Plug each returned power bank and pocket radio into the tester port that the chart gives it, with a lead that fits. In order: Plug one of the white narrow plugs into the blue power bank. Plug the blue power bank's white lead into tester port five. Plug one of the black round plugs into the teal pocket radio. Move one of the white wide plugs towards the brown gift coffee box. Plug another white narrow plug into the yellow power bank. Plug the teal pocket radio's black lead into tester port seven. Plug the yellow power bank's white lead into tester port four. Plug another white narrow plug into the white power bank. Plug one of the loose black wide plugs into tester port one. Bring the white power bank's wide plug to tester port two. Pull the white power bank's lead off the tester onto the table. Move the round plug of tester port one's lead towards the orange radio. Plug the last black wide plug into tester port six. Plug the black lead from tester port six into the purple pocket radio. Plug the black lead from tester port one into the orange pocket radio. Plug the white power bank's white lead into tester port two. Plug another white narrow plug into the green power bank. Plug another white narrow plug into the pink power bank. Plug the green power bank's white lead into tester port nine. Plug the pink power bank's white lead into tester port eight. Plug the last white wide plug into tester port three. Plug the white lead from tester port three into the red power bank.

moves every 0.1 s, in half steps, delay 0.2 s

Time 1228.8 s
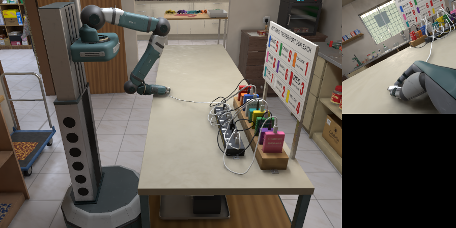C526 R492656641547536580586500449001t517534625i517556625m507544566e486565629

R504506499500500500500t499511497i501493498m500500501
Rt499516495i502488496
Rt499521493i502483494m500501499
R506500499499500502500i502483493
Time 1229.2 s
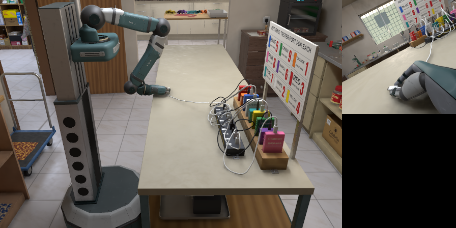C526 R492656641548536580586500449001t518534625i517556625m507543566e486565629

R514474490486500510500m500501498
R528442481471502516500
R544422468464502513500t501518494i503485494
R558420459461500510500t501513496i502490496m500501499
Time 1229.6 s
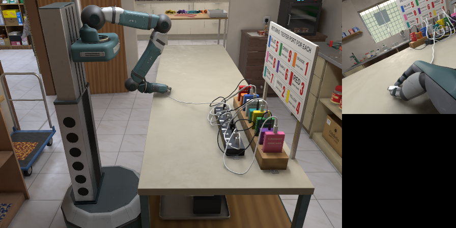C526 R496651638546547575586500448001t516535625i516556626m507545564e489552626

R569424454458500506500t500511497i501492497
R573426453460496506500i501491497m500500499
R575428452460494506500
R577428452461494508500t501512496i502489496
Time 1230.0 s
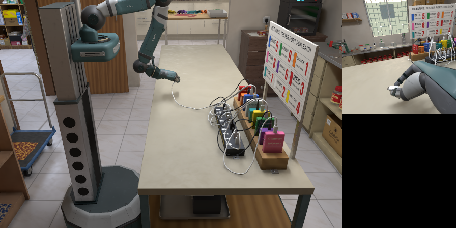C526 R509635628542570558586489451001t515535625i516557626m507545563e487519615

R580430449463492507500t501511497i502489497
R580434449463490509500t501513496i502487496
R584440448466490511500t501514495i502486495
R588446447467490510500t501516495i503484494
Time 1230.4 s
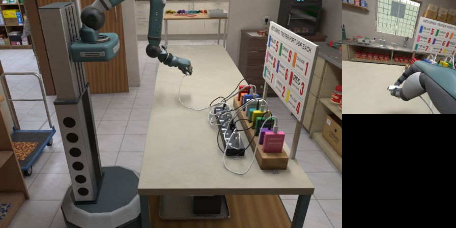C526 R526621618535586539590482460001t515535625i516557626m507545562e475495605

R592454446469488510500t501518494i503483493
R593460444472488511500t501520493i503481492
R595464443474488511500
R595466443476488510500t502520493i503482493
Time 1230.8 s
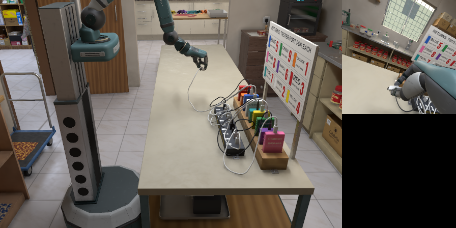C526 R545611606525595521594481473001t515535625i516557626m507545562e468487599

R593468444476486510500
R593468444476486510500
R590472447478486510500
R582480449482488509500
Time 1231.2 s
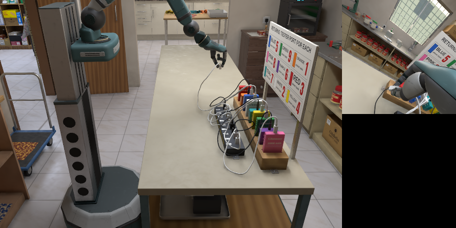C526 R565604594516599505598485486001t515535625i516557626m507545562e471490595

R573488453485490508500
R564496457489492505500
R554502462490496502500
R549506465492496502500
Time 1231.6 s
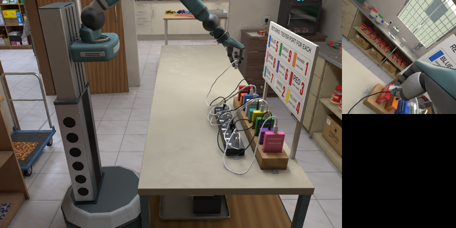C526 R581601583509599494599491495001t515535625i516557626m507545562e477499592

R545508466495496503500t502517494i503484494
R540508469495498503500t501511496i502489496
R524504482t501510497i502490497
hold
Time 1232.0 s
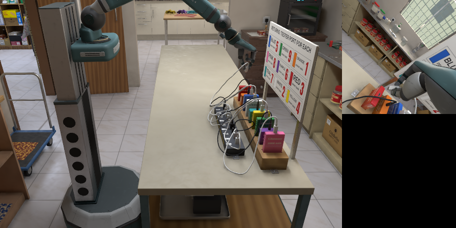C526 R591603576506599490600494498001t515535625i516557626m507545562e483508589

R500498500500500498500
hold
hold
hold
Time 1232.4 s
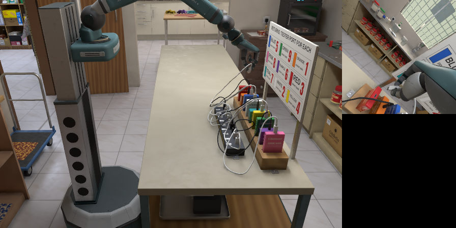C526 R592603575507599490600493498001t515535625i516557626m507545562e483509588

R504518484510514498500
R509536469517524496500
R509548469514522497500
R505550478507514496500
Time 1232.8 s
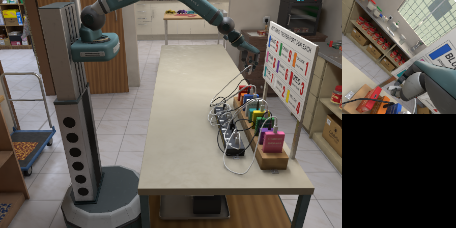C526 R593606573507600495599492489001t515535625i516557626m507545562e485513587

R501548487503506497500
R500544492
R500528494
R499510496500500500500
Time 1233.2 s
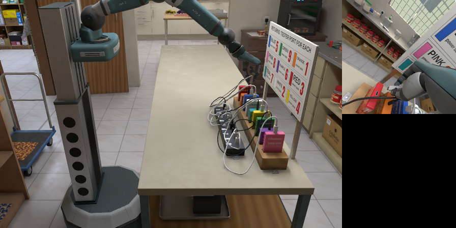C526 R594617569509600499598491482001t515535625i516557626m507545562e487520585

hold
hold
hold
R502512501t500510497i501491497m500500501
